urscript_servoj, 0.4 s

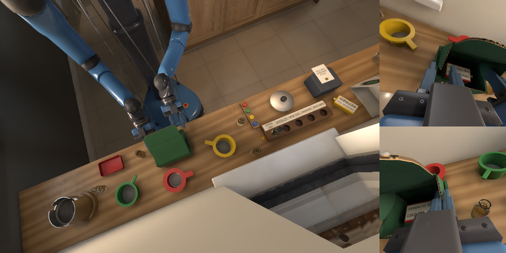R joints -22 -15 103 -39 -34 47, 521 -120 917, 89 -1 -45, -3 -100 -3, 7. L joints -37 -14 111 -37 -51 57, 477 45 940, 84 -5 -54, 5 -99 16, 32. Torso joints 758. Base. Camera 747 79 1741, -30 2 -95, 37 92 -10
servoj([-0.3886, -0.2545, 1.8057, -0.6783, -0.5942, 0.8166]) # right
rq_move(237) # right
servoj([-0.6517, -0.2519, 1.9406, -0.6490, -0.8960, 0.9892]) # left
rq_move(170) # left
set_torso([0.758])
set_base([0.000, 0.000, 0.0000])

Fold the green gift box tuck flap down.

servoj([-0.3898, -0.2552, 1.8055, -0.6826, -0.5927, 0.8219]) # right
rq_move(255) # right
servoj([-0.3108, -0.2034, 2.0587, 0.1665, -1.0925, 0.6128]) # left
rq_move(161) # left
set_base([0.000, 0.000, 0.0001])
